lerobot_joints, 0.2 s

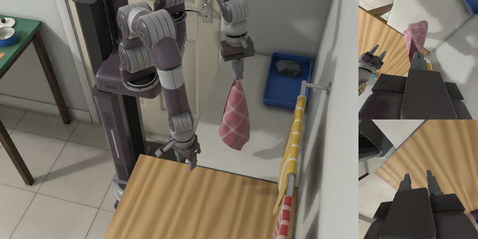R joints 47 13 43 107 13 18 -120, 275 -395 952, 4 6 -100, 88 -47 1, 43. L joints -46 25 7 86 0 51 161, 393 -158 1156, 13 -14 -98, 90 43 6, 2. Torso joints 786. Base. Camera 504 -1157 2070, -20 63 -75, 96 26 -4
{"right_j1.pos": 46.7, "right_j2.pos": 12.8, "right_j3.pos": 43.3, "right_j4.pos": 106.7, "right_j5.pos": 12.5, "right_j6.pos": 18.5, "right_j7.pos": -120.3, "right_grip.pos": 46, "left_j1.pos": -46.2, "left_j2.pos": 24.9, "left_j3.pos": 7.0, "left_j4.pos": 85.6, "left_j5.pos": -0.2, "left_j6.pos": 51.4, "left_j7.pos": 161.2, "left_grip.pos": 2, "t1.pos": 786.5, "forward.pos": 0.0, "left.pos": 0.0, "turn_left.pos": 0.0}

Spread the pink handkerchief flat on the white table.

{"right_j1.pos": 46.6, "right_j2.pos": 12.8, "right_j3.pos": 43.3, "right_j4.pos": 106.7, "right_j5.pos": 12.5, "right_j6.pos": 18.5, "right_j7.pos": -120.2, "right_grip.pos": 46, "left_j1.pos": -44.9, "left_j2.pos": 26.2, "left_j3.pos": 8.0, "left_j4.pos": 85.6, "left_j5.pos": 0.2, "left_j6.pos": 49.2, "left_j7.pos": 159.8, "left_grip.pos": 0, "t1.pos": 786.4, "forward.pos": 0.0, "left.pos": 0.1, "turn_left.pos": 0.0}
